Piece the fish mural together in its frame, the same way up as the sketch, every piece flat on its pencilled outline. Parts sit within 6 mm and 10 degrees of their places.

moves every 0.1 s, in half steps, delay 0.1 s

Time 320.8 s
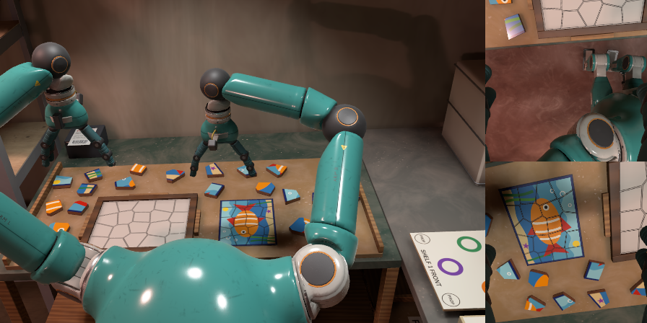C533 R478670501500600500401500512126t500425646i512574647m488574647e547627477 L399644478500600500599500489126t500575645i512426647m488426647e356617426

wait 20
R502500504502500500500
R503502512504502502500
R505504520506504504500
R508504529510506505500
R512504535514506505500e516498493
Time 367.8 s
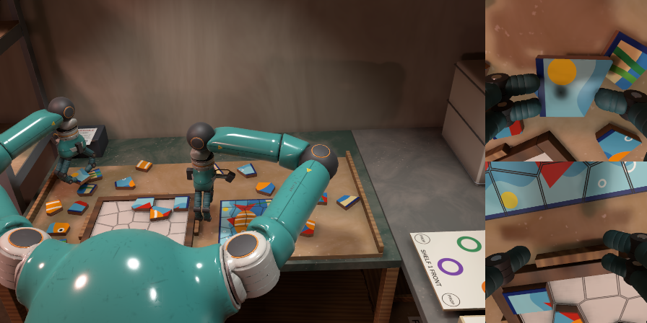C533 R471710510500600500486500401063t500459639i512539640m488539640e542660487 L369710555499600500571500570043t500532631i512471631m488472630e327664493

R597500485500510498500 L600500459500608498500
R595500485500510498500 L600500459500608498500
R595500485500512500500 L600500459500608500500e535502524
R597500485498512500500 L600498459498606500500e545502528
R597500485498512498500 L600498459498606498500e552502531
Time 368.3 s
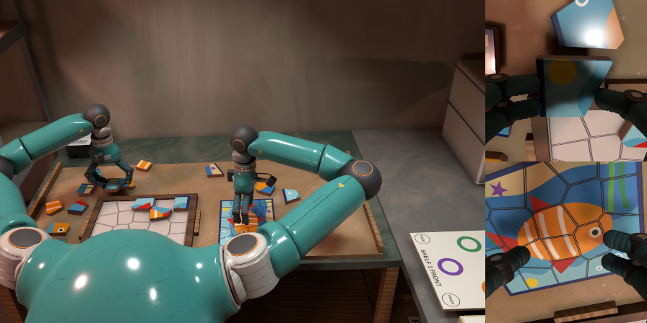C533 R498709506500600500475500403063t500459639i512539640m488539640e561659467 L397710543499600500597501475043t500532631i512471631m488472630e337665500

R597500485500512498500 L600500459500608498500
R595500485500510500500 L598500459500608500500
R595500485500510500500 L598500459500606500500
R591502487500512498500 L594500461500600498500
R575508488500510498500 L576500468498582498500
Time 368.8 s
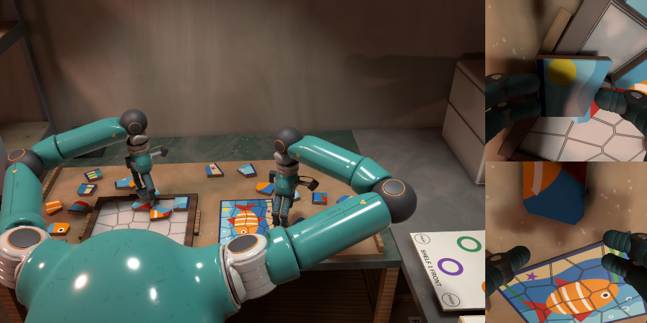C533 R524710502500600500464500407063t500459639i512539640m488539640e571655444 L425710532500600500529501404043t500532631i512471631m488472630e354667508

R553514491500506498500 L553500479498560498500
R528516496 L529500488500534498500
R510514499 L510500497
R502508500
L500498500500500500500
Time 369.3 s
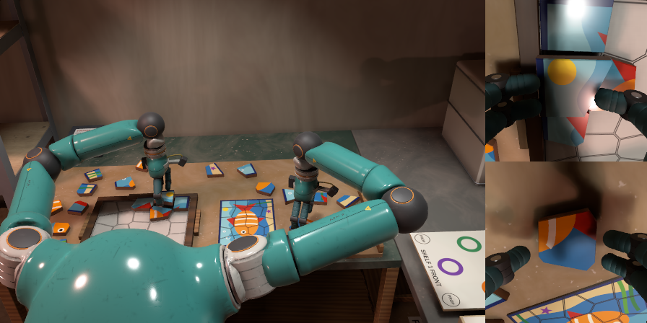C533 R531713501500600500462500408063t500459639i512539640m488539640e572654438 L432710529500600500501500400043t500532631i512471631m488472630e361668510

hold
L500500500
R498502500
R498512500 L498504500500502500500
R498522500500502502500 L498508502500504500500
R500526500 L498512502
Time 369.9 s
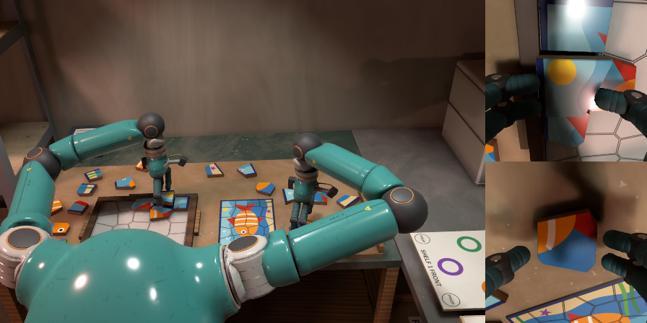C533 R531715501500600500462500408063t500459639i512539640m488539640e572654438 L432710529500600500499500400043t500532631i512471631m488472630e360668510

R500524500t500502498i500496495m500496495 L498514500
R500518500t500505493i500495493m500495493 L500514500
R500512500i500495493m500495493 L500512500
Rt500503498i500501500m500500501 L500508500i500510496
Rt500504504i500497502m500497502 L500506500t500492497i500508497m500507498
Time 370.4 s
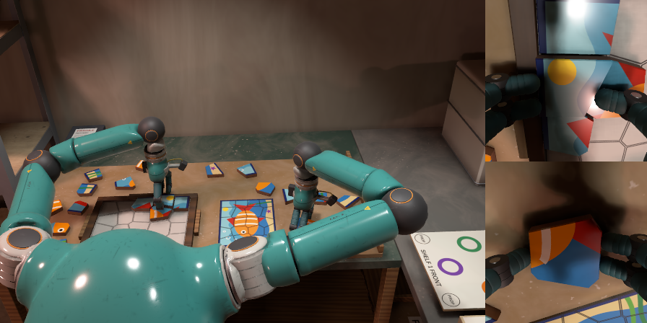C533 R531720501500600500461500408056t500462634i512535634m488535634e572655438 L432714529500600500499500400043t500532631i512471631m488472630e360670510

Rt500510503i500493501m500493501 Lt500497499i500503499m500502499
Rt500513500i500489499m500489498 Lt500501501i500499500m500499500
R500496500t500513498 L500498500t500502502i500498500m500498500
R500490500t500514495i500490496m500489496 L500496500
R500480500t500514494 L500492500t500501502
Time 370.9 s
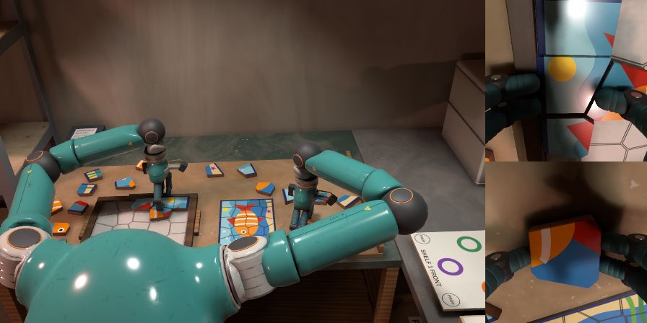C533 R531719501500600500461500408054t500463639i512534636m488534636e572655438 L432714529500600500498500400045t500533632i512470631m488471630e360670510

R496470500500498500500t500514494m500490496 L498490500t500501502i500498500m500498500
R480464501500490500500 L496490500500502500500t500501500i500496503m500496503
R458464500500476498500 L490492499t500500499m500496503
R424476502500456498500e489504549 L470494500500506500500
R392492504500438500500e478510579 L446498501500512500500t500500499
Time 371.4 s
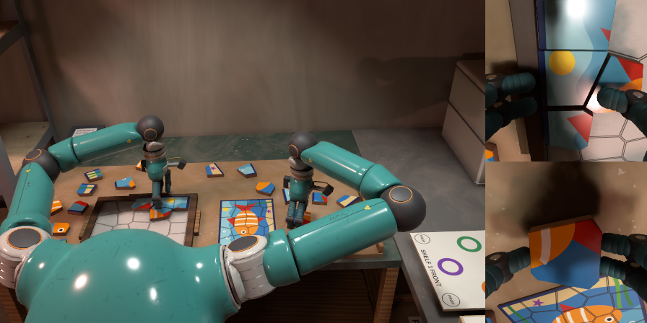C533 R525711501500600500474500403054t500464637i512534635m488534635e571655444 L430712529500600500497500400051t500535633i512466633m488467633e357669509

R374498503500428500500e464516600 L426500500500516500500e433494478
R370500503500426500500e452520610 L414500501500518500500
R368500503500424500500e436518615 L410500501500520500500
R366500503500424500500e422518614 L408502499500520500500
R366500503500422500500e408514607 L408500501500520500500
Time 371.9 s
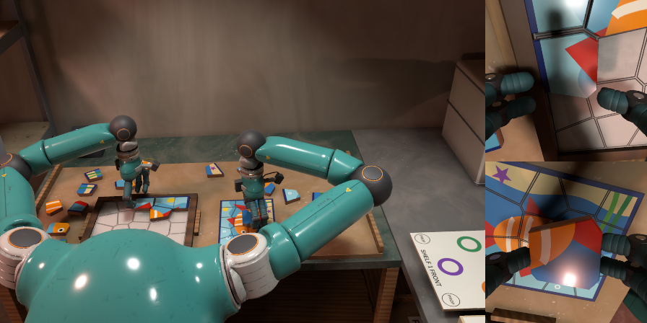C533 R490711502501600500543500410054t500464636i512534635m488534635e555660475 L408712529500600500480500402051t500535632i512466634m488466633e337668500

R366500503500422500500e396512599 L410498501500520500500
R370500503500426500500e387510586 L410500499500518502500
R370498503500426502500e384508572 L410500501500518502500
R370500503500424502500e379508559 L410500501500520500500
R376500501502428500500e381506546 L414500501500518500500
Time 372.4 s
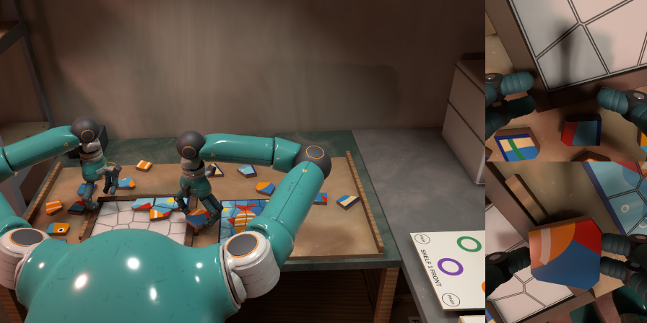C533 R453711503500600500593499462054t500463636i512534635m488534635e523662497 L383712529500600500463500407051t500535632i512466634m488466633e319665486

R400500501502442500500e404502529 L432504500500514500500
R428502500500458502500 L450512499500512500500
R462504502500476502500 L474514501
R486502501 L492512502
L498508500
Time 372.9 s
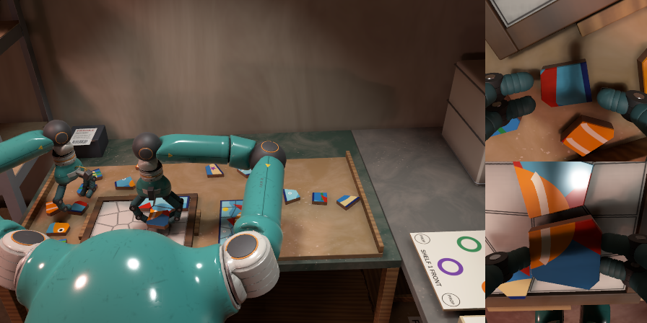C533 R432711503501600500600499503054t500463636i512534635m488534635e506663502 L369714529501600500453500412051t500535632i512466634m488466633e313664478

hold
hold
hold
R500506500 L500508500
R498512500 L498518500500502500500
R498516500 L498520500
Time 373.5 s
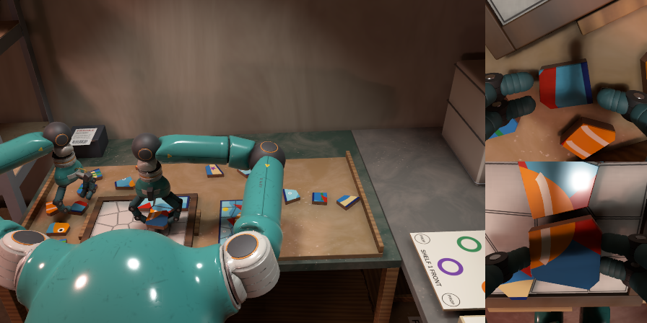C533 R432712503500600500600500503054t500463636i512534635m488534635e506664502 L368716529500600500453500412051t500535632i512466634m488466633e313665478

R500518500 L500514502t500496497i500504497m500504497
R500516500 Lt500495497i500505497
R500514500 L500502500t500496498m500504498
R500510500 Li500504499m500504499
R500506500t500511497i500493499m500492498 Lt500504502i500502500m500505500
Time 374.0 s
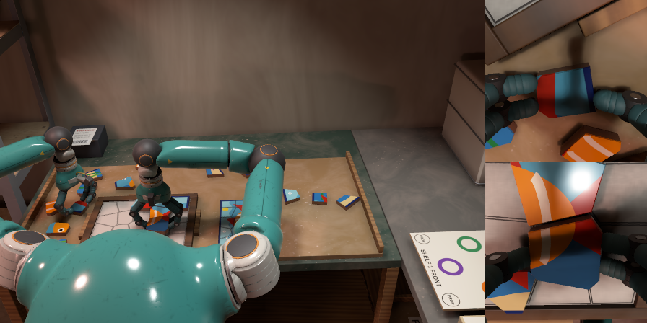C533 R432717503500600500600500503054t500463636i512534635m488534635e506666502 L368719529500600500452500412044t500531630i512470631m488470631e313665478

Rt500504499i500498499m500497499 Lt500499501i500503499m500503499
R500498500t500499501i500501501m500501501 Lt500495499i500505498m500504498
R500496500t500498503i500502503m500502503 Lt500496499i500503499m500502499
R500494500m500501503 L500498500t500495497i500504499m500504499
R500484500i500500502 L500496500
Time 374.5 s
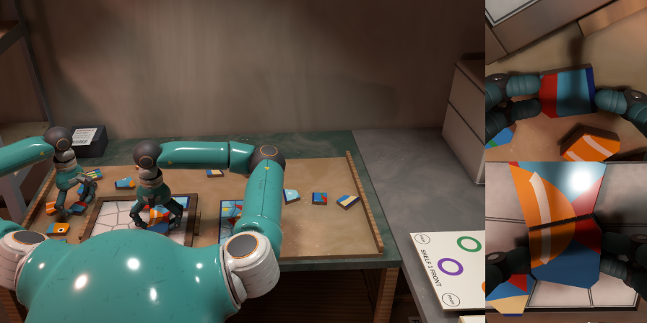C533 R432716503500600500600500503059t500461638i512537637m488537637e506666502 L368719529500600500452500412043t500532631i512472630m488472630e313665478

R500476500t500502498i500496494m500496494 L500494500t500494497i500505499m500505499
R504472502t500506491 L500492500t500493497i500505498
R514474505t500505490i500496494m500496494 L500488500i500506498m500506498
R539484514500496500500t500503494 L500480500t500492497
R567496524500494500500t500501498 L504472500500498500500
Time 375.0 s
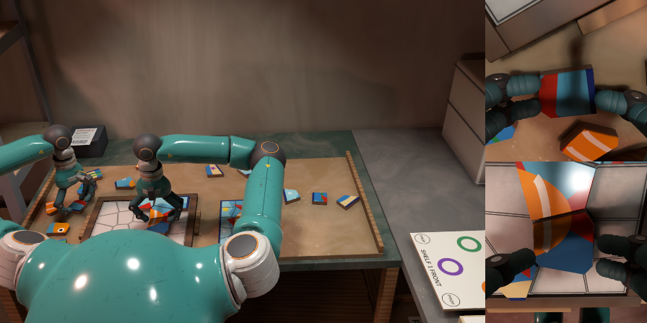C533 R434710504500600500600500503048t500467631i512532631m488532631e510663501 L368716529500600500452500412042t500532630i512473630m488472631e313664478

R594500533500494500500 L518468497500488500500t500491496i500506498m500508497
R610500538500492500500t500502503i500497499m500497499 L538470492500474500500
R616500540500490498500t500499501i500500499m500499500 L571482486500452502500
R616500542502490498500t500500499i500501500m500501500 L599496481498434502500t500490496i500507498m500509497e551504559
R616502542502492500500t500500498 L611500480498424500500
